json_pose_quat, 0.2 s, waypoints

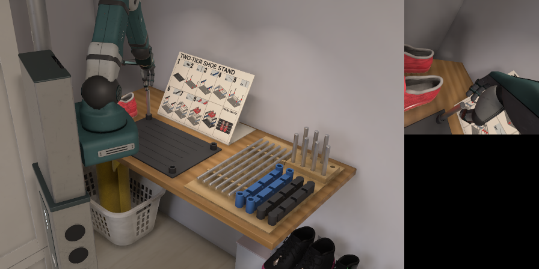R 393 454 171, 3 6 -100, 62 78 6, 31, tips 15 24 124, 24 70 125, 6 70 125. Base. Camera -290 -1240 929, 43 76 -48, 88 -48 2
{"arm": {"position": [0.393, 0.454, 0.171], "rotation": [0.006, 0.330, 0.944, 0.032], "gripper": 0.031, "thumb": [0.015, 0.024, 0.124], "index": [0.024, 0.070, 0.125], "middle": [0.006, 0.070, 0.125]}, "base": [0.000, 0.000, 0.000]}

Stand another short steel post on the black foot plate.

{"arm": {"position": [0.407, 0.431, 0.196], "rotation": [0.006, 0.350, 0.936, 0.028], "index": [0.024, 0.071, 0.125]}}
